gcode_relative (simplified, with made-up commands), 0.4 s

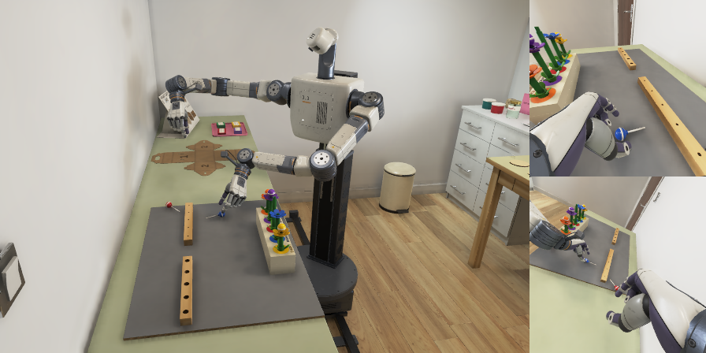R 470 -450 276, -10 16 -98, 84 54 0, 17, tips 15 24 125, 15 70 125, 6 43 74, -10 40 66, -21 39 60. L 586 -151 58, 43 -38 -82, -66 -76 0, 35, tips 15 -12 124, 15 -80 125, 6 -44 74, -10 -40 66, -21 -39 60. Base. Camera 1625 765 806, -75 -52 -41, -57 82 1

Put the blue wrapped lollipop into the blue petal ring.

T1 G91 G1 X0.0 Y0.0 Z0.0 A0.0 B0.0 C0.0 S17.8
T2 G91 G1 X0.3 Y0.0 Z-3.7
